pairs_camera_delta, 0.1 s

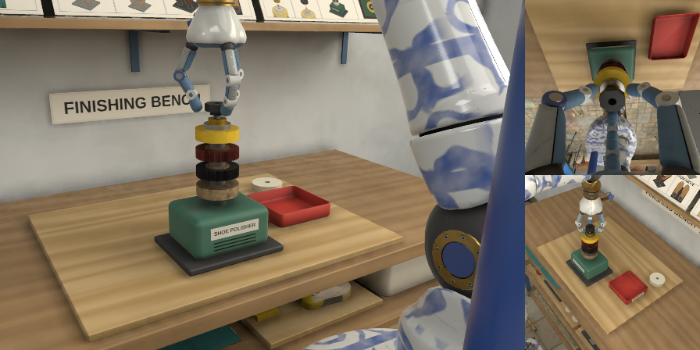R -73 -115 783, -2 95 30, 100 2 0, 48, tips 0 -32 147, 27 16 147, -28 16 147. Base. Camera 393, 2 -95 -30

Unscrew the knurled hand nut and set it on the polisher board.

position x=+0 y=-1 z=+0 rotation rx=-0.6 ry=+24.0 rz=+7.6 thumb thumb_x=+0 thumb_y=+0 thumb_z=+0 index index_x=+0 index_y=+0 index_z=+0 middle middle_x=+0 middle_y=+0 middle_z=+0 | base forward=+0 left=+0 turn_left=+0.0
